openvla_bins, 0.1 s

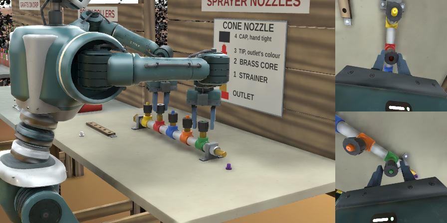R 120 46 1654, 0 98 22, 98 5 -19, 48. L -29 -15 1888, -7 93 36, 92 -9 39, 32. Base. Camera 499, 0 -98 -21

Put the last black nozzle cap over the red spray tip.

128 128 128 128 128 128 111 128 130 129 128 128 128 0 128 128 128
